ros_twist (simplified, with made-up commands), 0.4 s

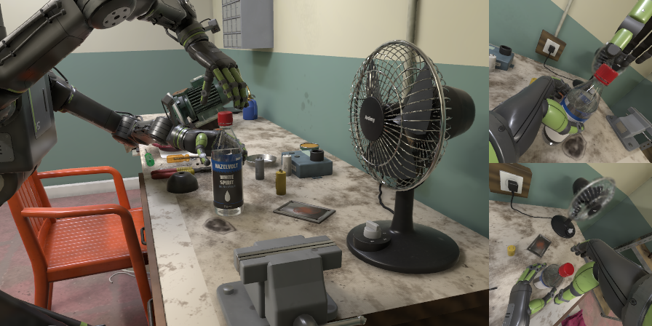R 521 -106 271, 1 0 -100, 67 -75 1, 96, tips 15 -12 123, 21 106 124, 3 105 125, -13 106 122, -27 102 103. L 517 -103 135, 17 -93 -34, -98 -14 -11, 75, tips 15 -4 125, 21 -95 126, 4 -94 126, -12 -91 121, -28 -91 108. Camera 368 -1096 409, 19 94 -28, 98 -21 -3

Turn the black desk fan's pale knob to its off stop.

right_twist: {linear: {x: 0.000, y: 0.000, z: 0.016}, angular: {x: 0.00, y: 0.00, z: 0.00}}
right_gripper: {position: 0.096}
right_thumb: {thumb_x: 0.000, thumb_y: 0.000, thumb_z: 0.000}
right_index: {index_x: 0.000, index_y: 0.000, index_z: 0.000}
right_middle: {middle_x: 0.000, middle_y: 0.000, middle_z: 0.000}
right_ring: {ring_x: 0.000, ring_y: 0.000, ring_z: 0.000}
right_little: {little_x: 0.000, little_y: 0.000, little_z: 0.000}
left_twist: {linear: {x: 0.000, y: 0.000, z: 0.000}, angular: {x: 0.00, y: 0.00, z: 0.00}}
left_gripper: {position: 0.096}
left_thumb: {thumb_x: 0.000, thumb_y: 0.017, thumb_z: -0.003}
left_index: {index_x: 0.000, index_y: -0.013, index_z: -0.002}
left_middle: {middle_x: 0.000, middle_y: -0.015, middle_z: 0.000}
left_ring: {ring_x: 0.000, ring_y: -0.022, ring_z: 0.001}
left_little: {little_x: 0.000, little_y: -0.015, little_z: -0.008}
